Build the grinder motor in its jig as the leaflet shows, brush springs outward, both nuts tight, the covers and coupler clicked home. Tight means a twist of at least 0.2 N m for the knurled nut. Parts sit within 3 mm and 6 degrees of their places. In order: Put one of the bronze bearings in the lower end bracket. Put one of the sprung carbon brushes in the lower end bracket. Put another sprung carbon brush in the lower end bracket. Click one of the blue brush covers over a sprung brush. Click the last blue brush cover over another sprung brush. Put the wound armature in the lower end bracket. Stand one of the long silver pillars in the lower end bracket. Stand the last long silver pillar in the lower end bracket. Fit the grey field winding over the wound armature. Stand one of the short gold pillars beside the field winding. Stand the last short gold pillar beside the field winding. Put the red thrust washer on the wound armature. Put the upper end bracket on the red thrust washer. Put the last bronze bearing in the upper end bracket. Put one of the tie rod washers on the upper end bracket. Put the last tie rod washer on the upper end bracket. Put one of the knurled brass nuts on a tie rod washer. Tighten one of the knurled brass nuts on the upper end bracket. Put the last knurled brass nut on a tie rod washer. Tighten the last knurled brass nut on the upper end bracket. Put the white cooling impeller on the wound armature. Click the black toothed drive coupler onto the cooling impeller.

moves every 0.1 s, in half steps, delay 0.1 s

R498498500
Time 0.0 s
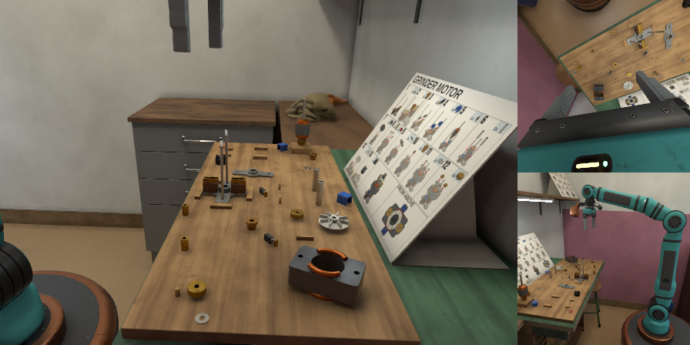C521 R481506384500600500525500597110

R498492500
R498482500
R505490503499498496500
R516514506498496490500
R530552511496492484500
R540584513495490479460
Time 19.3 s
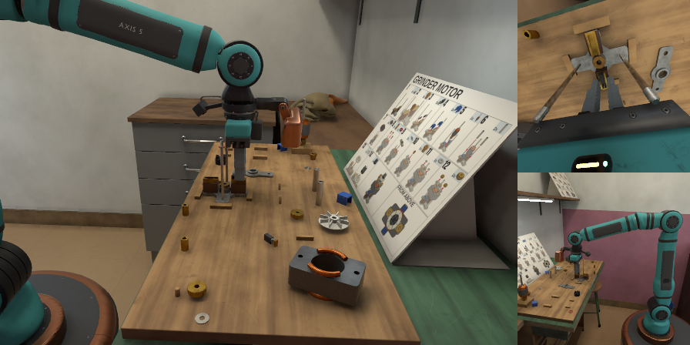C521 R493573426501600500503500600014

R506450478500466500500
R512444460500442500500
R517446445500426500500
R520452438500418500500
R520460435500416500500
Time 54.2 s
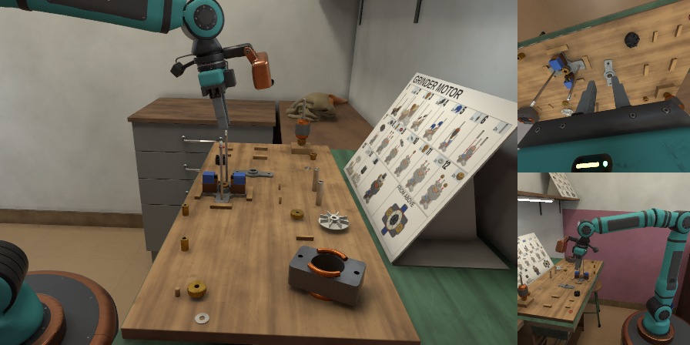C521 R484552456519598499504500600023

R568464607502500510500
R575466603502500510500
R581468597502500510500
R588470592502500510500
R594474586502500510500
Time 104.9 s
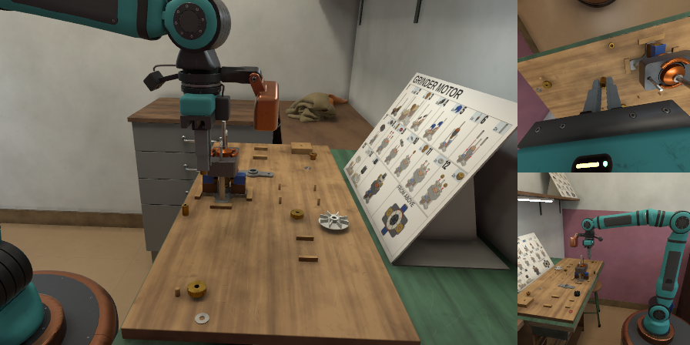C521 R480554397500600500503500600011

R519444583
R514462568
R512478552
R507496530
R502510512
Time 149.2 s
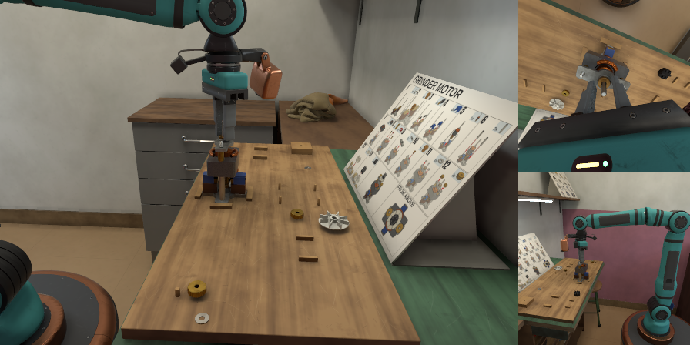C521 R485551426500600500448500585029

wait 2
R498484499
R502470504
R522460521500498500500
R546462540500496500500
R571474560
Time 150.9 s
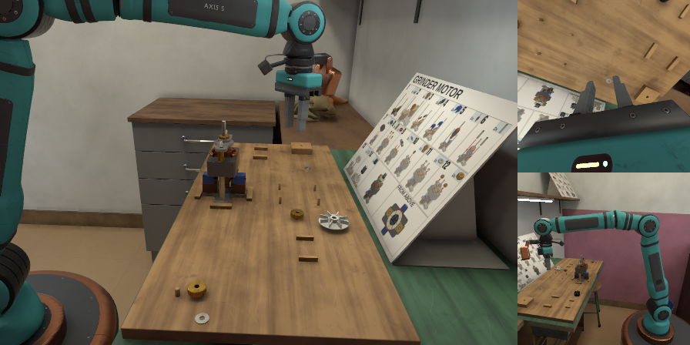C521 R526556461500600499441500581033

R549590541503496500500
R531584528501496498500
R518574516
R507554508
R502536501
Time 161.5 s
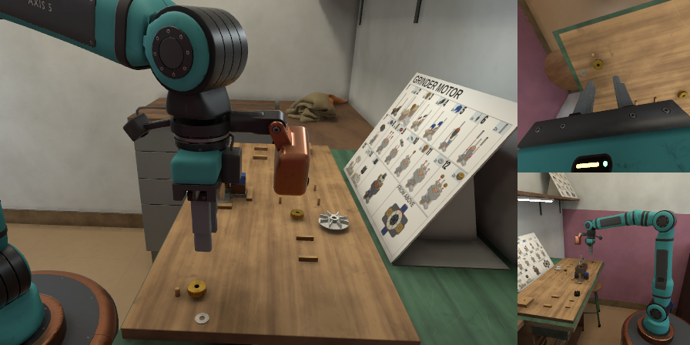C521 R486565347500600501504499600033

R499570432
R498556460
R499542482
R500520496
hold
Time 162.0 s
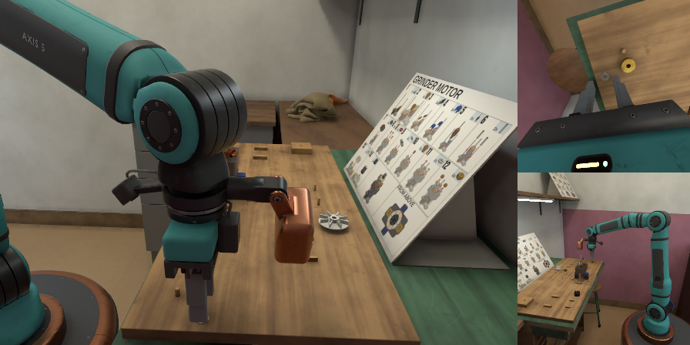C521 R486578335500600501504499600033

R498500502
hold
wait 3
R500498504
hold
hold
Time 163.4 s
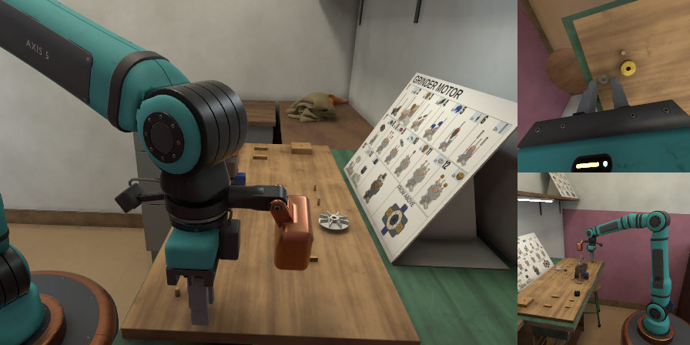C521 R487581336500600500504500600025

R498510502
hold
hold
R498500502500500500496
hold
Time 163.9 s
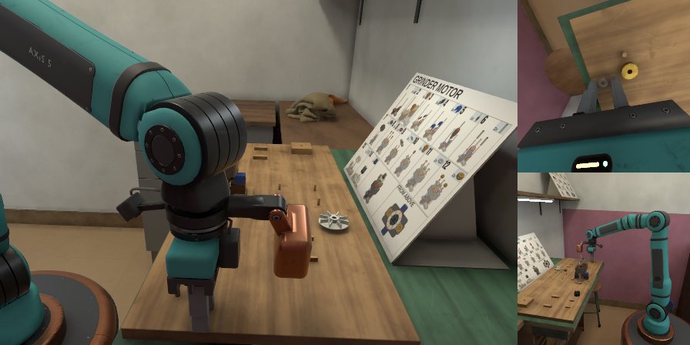C521 R486583336500600500504500600025

R498500502500500500492
hold
hold
hold
R498482504500500500496
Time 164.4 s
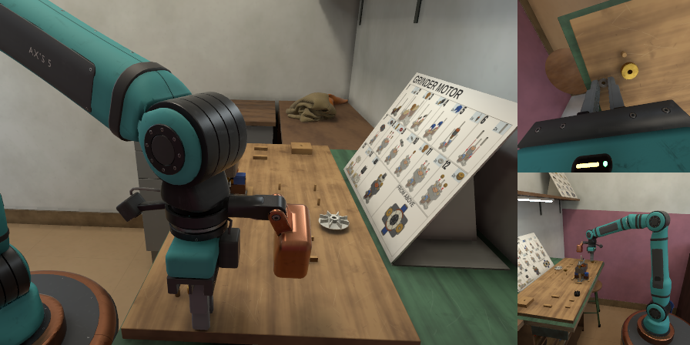C521 R486583336500600500504500600016

R498462510
R499434532
R498414558
R497408584
R496412600
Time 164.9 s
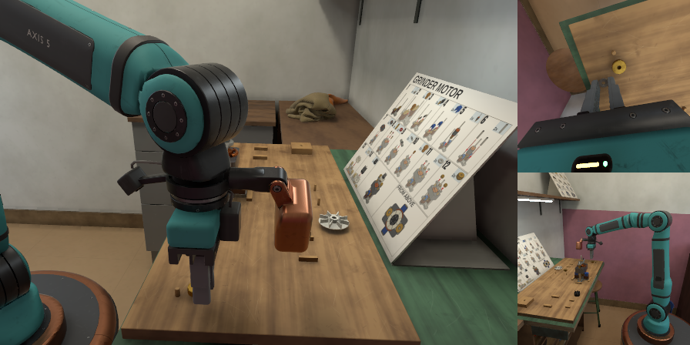C521 R486574341500600500504500600016

R496422610
R496428616
R497434620
R497438622
R497444624
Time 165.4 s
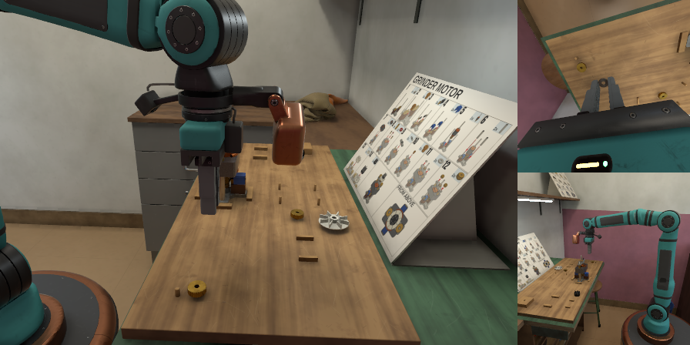C521 R486557365500600499504501600016

R497448626
R497452626
R495454628
R495462628
R495470626
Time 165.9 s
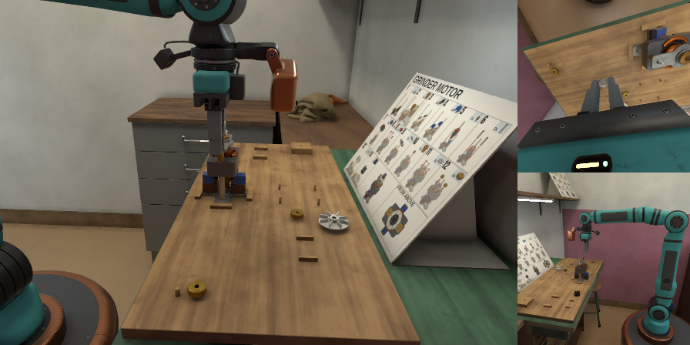C521 R485546393500600499504501600016

R496486610
R497502588
R498516554
R499522526
R498516506
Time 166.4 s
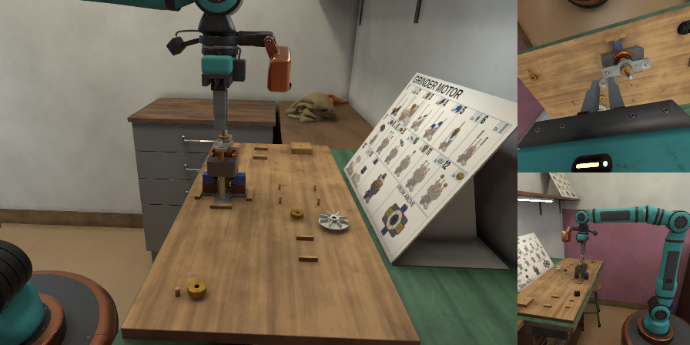C521 R485543415500600499504501600016

hold
R498500500
hold
hold
hold
hold
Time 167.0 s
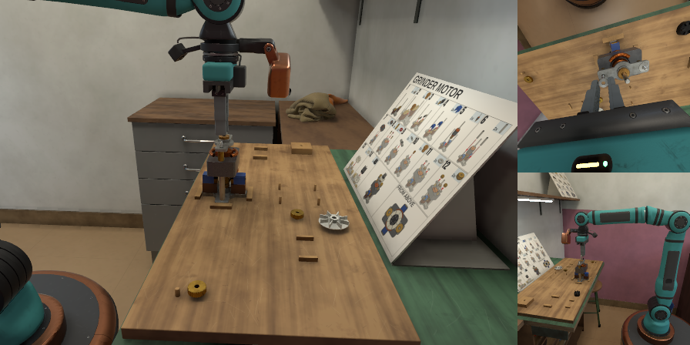C521 R485546416500600500504500600016

R498498498
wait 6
R496504500
R496512500
R496518500
R498520500
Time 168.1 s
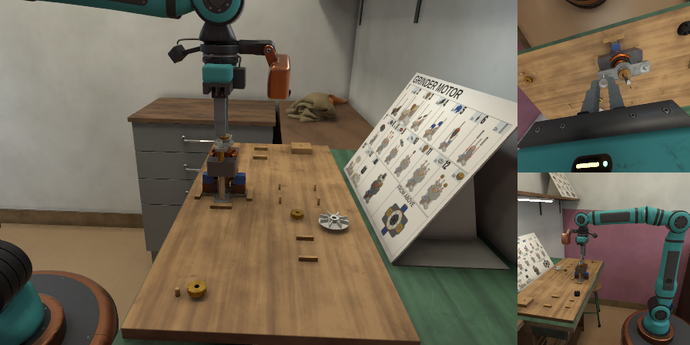C521 R485547416500600500504500600016

R498516500
R498510500
R498504500
hold
hold
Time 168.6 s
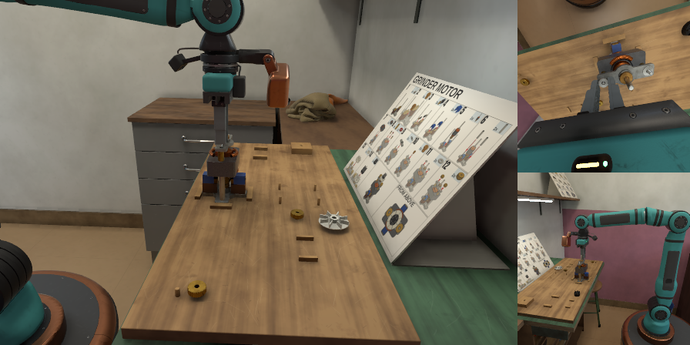C521 R485550416500600500504500600016

hold
R498504500
R498508500
R498510500
R498508498
hold
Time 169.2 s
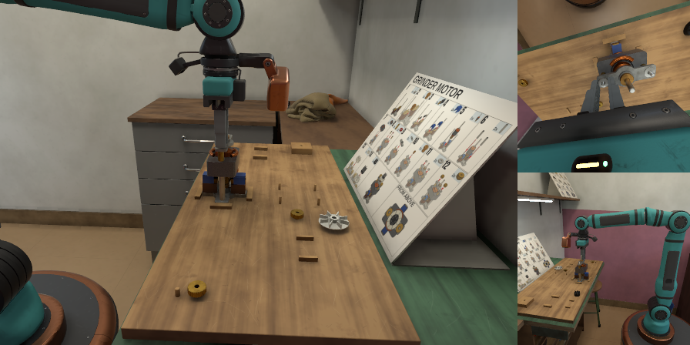C521 R485552416500600500504500600016

hold
R498498500
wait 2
R498498500500500500510
R498498500500500500509
hold
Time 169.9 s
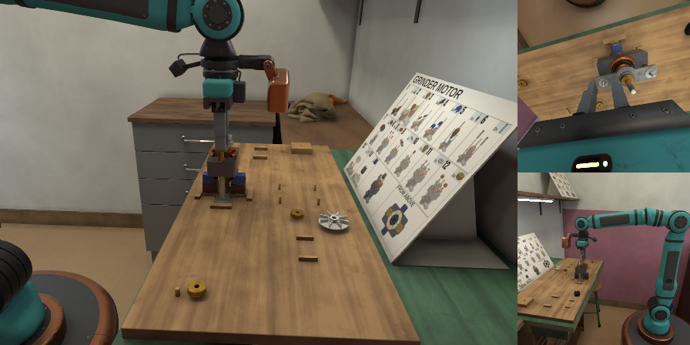C521 R485553416500600500504500600026

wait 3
R498484498
R498468494
R497450474
R496444448
R495458416
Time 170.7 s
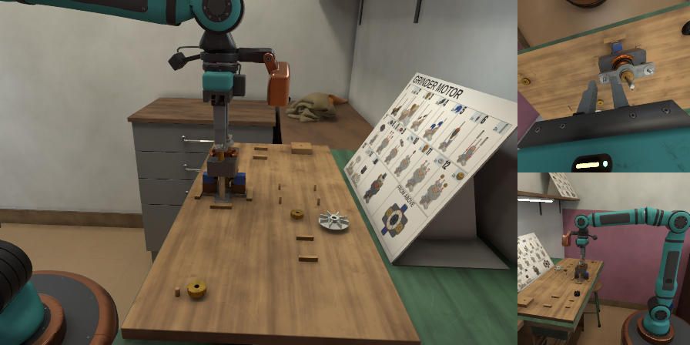C521 R485548415500600500504500600025

R496480394500500500515
R495504380
R495518378
R493528380
R493536382
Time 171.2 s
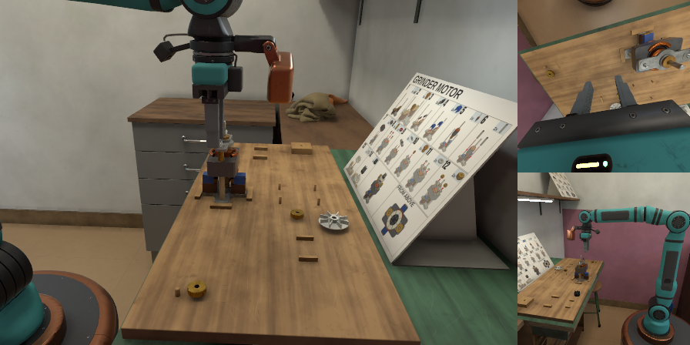C521 R484545392500600501504499600040

R493542384
R495548386
R496556390
R496562394
R494570402
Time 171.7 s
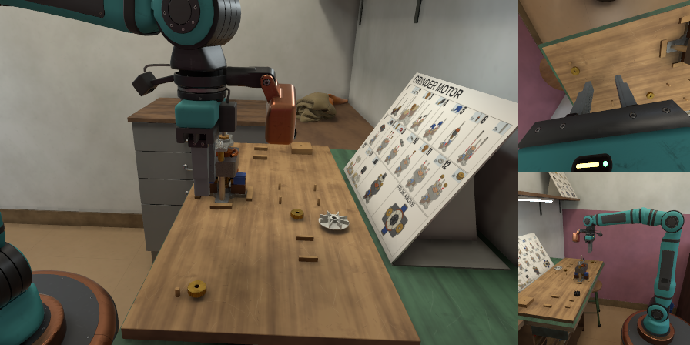C521 R483555367500600501504499600040

R497576412
R497576432
R496570454
R497554476
R498534490
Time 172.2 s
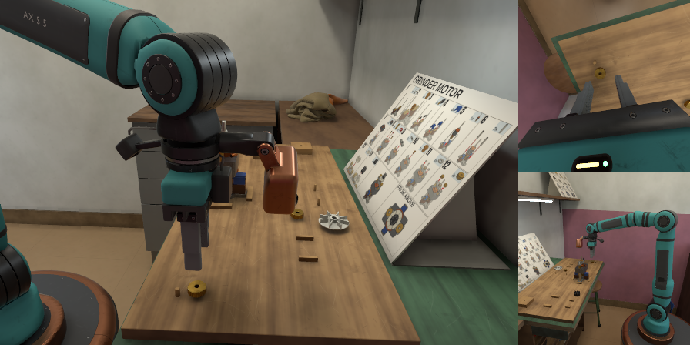C521 R483571349500600501504499600040

R498518498
hold
hold
hold
hold
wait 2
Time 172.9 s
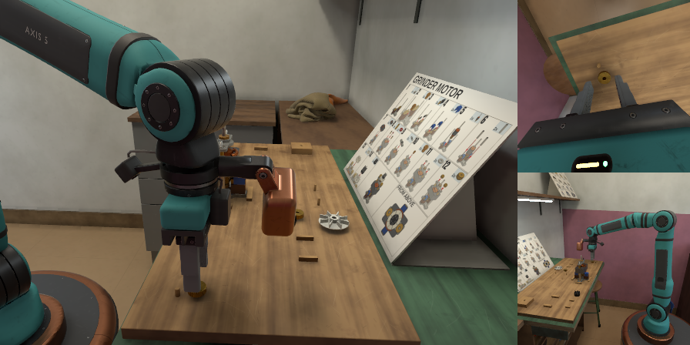C521 R483576347500600500504500600040

R500496502
hold
hold
R498498502
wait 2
R498508502
R498516502
R498524502
R498524502
R498520502
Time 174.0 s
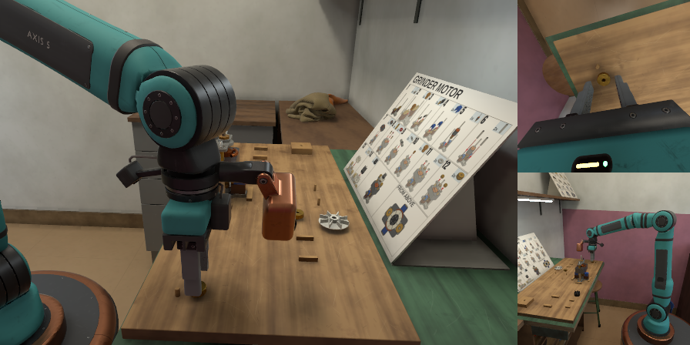C521 R483578347500600500504500600040

R498512502
R500506500
R500502500
hold
hold
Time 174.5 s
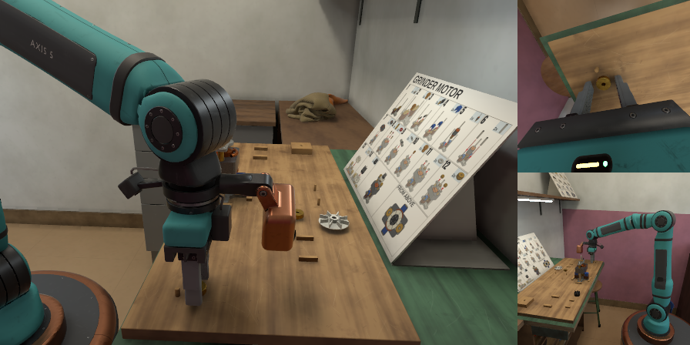C521 R483582347500600500504500600040

R498498502500500500471
hold
hold
hold
hold
hold
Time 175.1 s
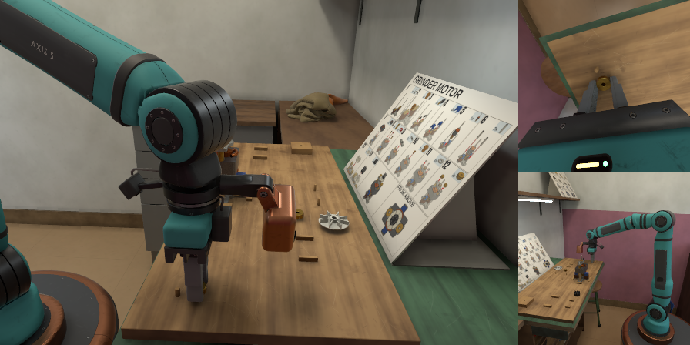C521 R483582347500600500504500600024

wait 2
R498482504500494498500
R498464512500486498500
R499440536500466500500
R500428562500448500500
R500424584500432500500
R499424595500424500500
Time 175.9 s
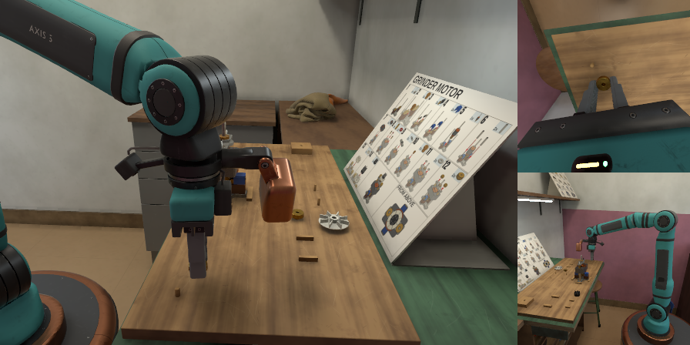C521 R483574353500600500486500599024

R499430599502422500500
R502432600502420501500
R502436601502420501500
R501438602502420501500
R500440603501420501500
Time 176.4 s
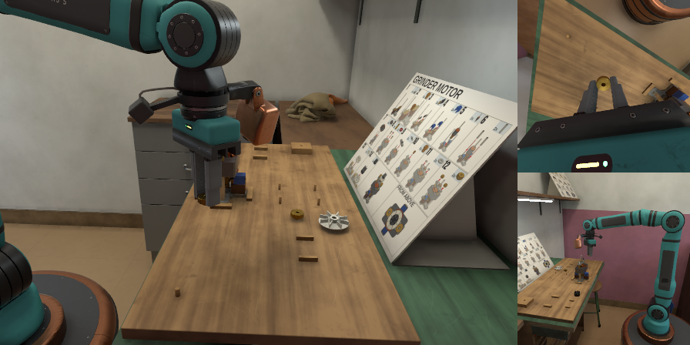C521 R484558374500600500432500573024

R501444604501420502500
R502446606501420502500
R501448606502420499500
R500454606502420499500
R501460602502422500500
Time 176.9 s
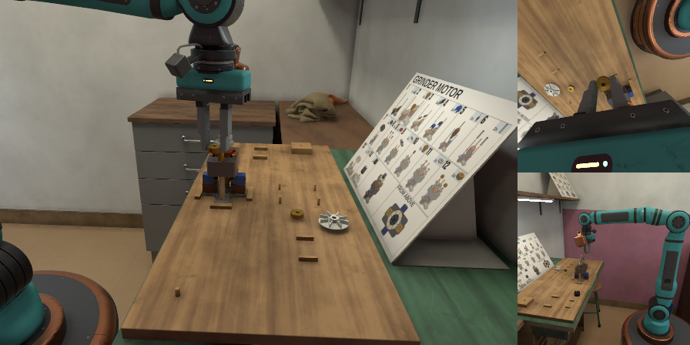C521 R484546397500600499402500520024

R501478590500432502500
R501494574502446502500
R499510546502466500500
R499518520502482500500
R499514504
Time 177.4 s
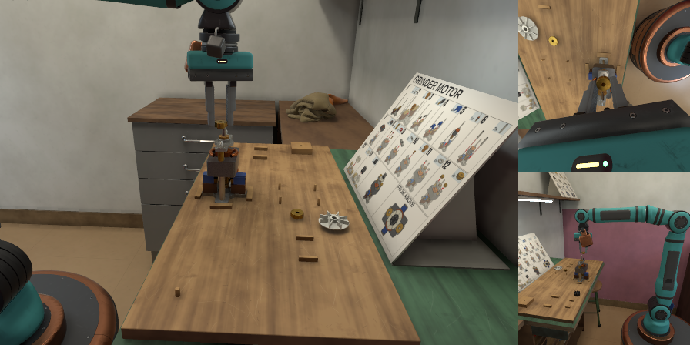C521 R484542416499600499404499472024

R498508499
hold
hold
hold
hold
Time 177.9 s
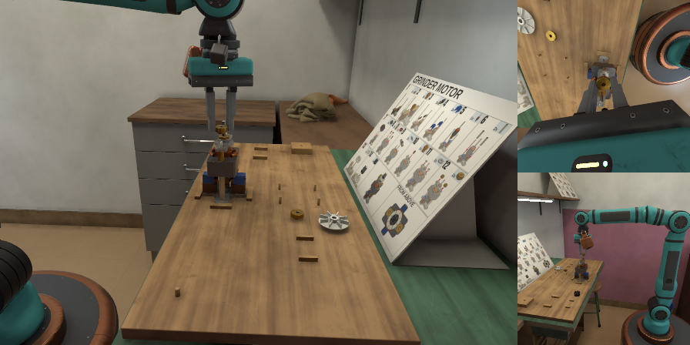C521 R484544416499600500405499469024

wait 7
R496504499
R496512499
R496518499
R497520501
R497516501
R497510501
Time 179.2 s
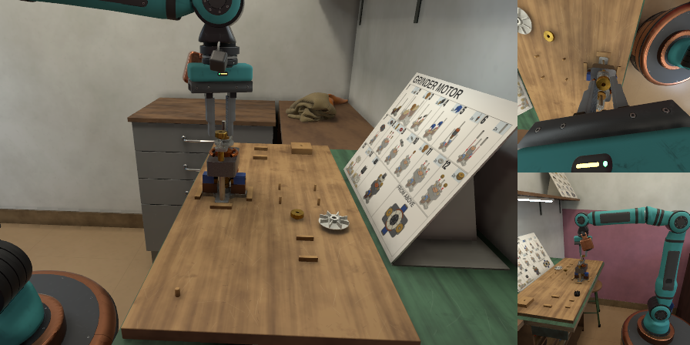C521 R484547416499600500405499469024

R498504499
hold
hold
hold
R498500499501500498500
R498502499
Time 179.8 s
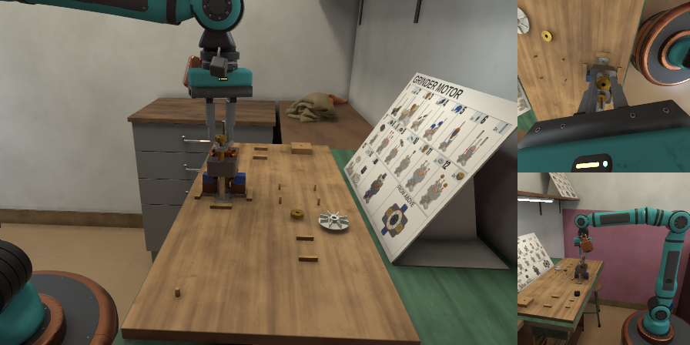C521 R484549416499600500405499469024

R498504499
R498502499500508500500
R498500499500546500500
R498498499500590500500
R500498500500620500500
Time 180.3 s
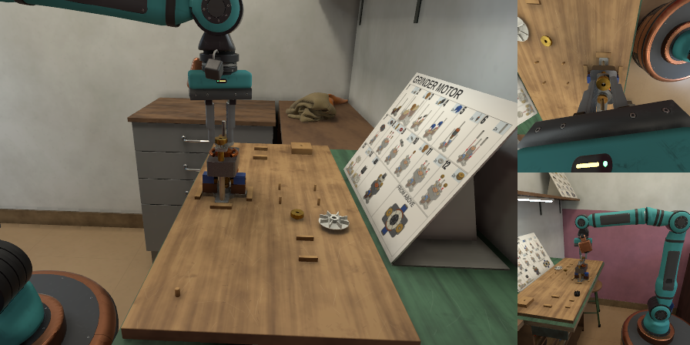C521 R484550416500600500401500485024

R500498500500630500500
R500498500500630500500
R499498498499630498500
R499498498499632498500
R499498499500632500500
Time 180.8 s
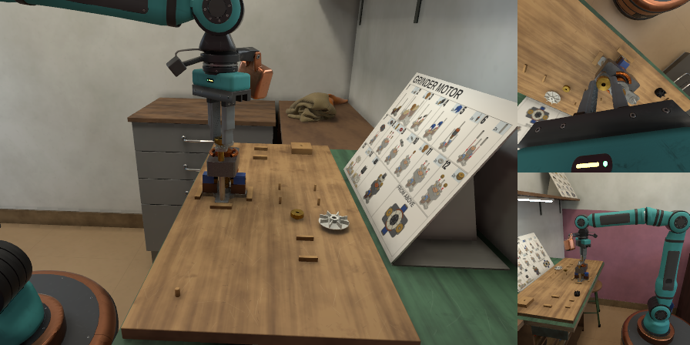C521 R485550416500600500434500575024

R498498499498632499500
R499498497498630499500
R498498498498632500500
R498498498498632500500
R498498498498632498500
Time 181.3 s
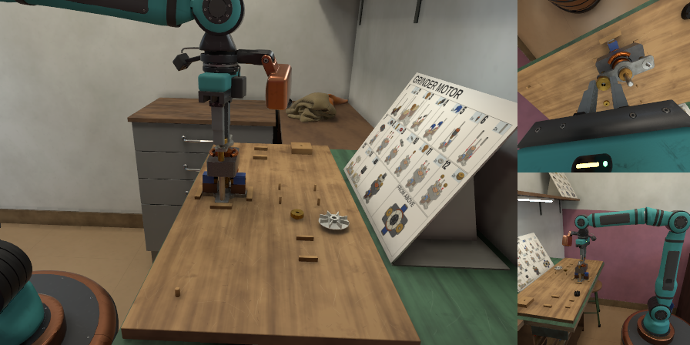C521 R485550416500600500530500595024

R497498499499632498500
R499498498500632500500
R499498499500632500500
R498498499500632500500
R496498499500632500500
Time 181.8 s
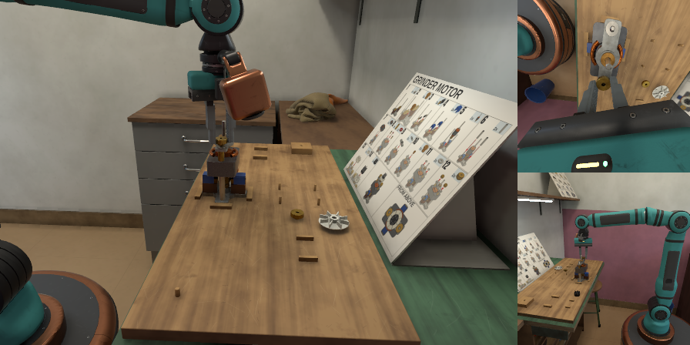C521 R484550416500600500597500523024

R498498500500632500500
R498498500500630500500
R498498501500630500500
R497498499500632500500
R497498500500622500500
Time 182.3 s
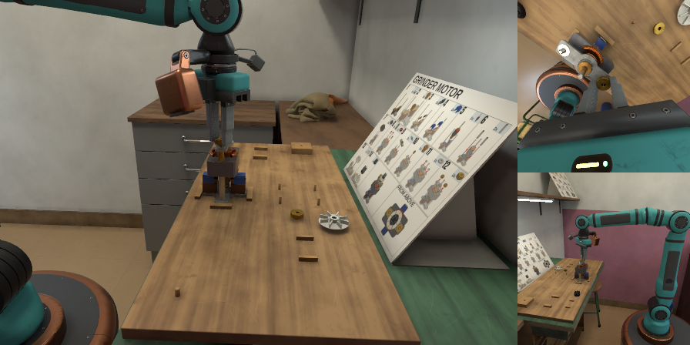C521 R484550416500600500571500429024

R500498500500550500500
R500496500500464500510
R500496500500398500506
R500496500500374500500
R500496500500368500500
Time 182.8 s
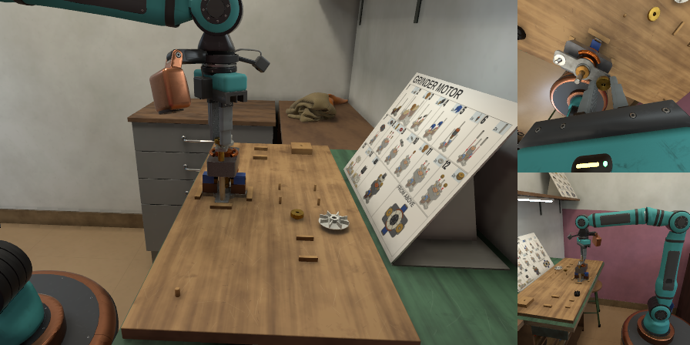C521 R484550416500600500570500428024

R500496500500368500500
R498498501500368500500
R498498501500368500500
R496498500500370500500
R498496500500370500500
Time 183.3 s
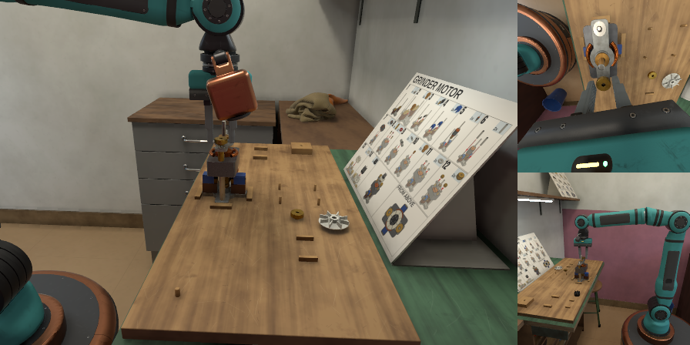C521 R484550416499600500597501522030

R498498499501370498500
R498498499501370498500
R497498500501370499500
R497498500500370500500
R497498499500370500500
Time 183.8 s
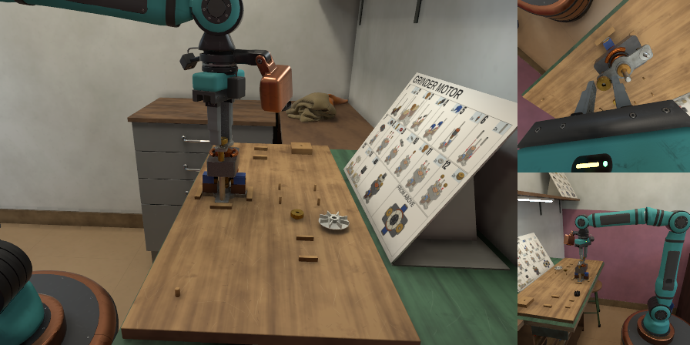C521 R484550416500600500533500595030

R498498499500372500500
R498498500502372500500
R498498500502370500500
R498498499500370500500
R498498499500370500500
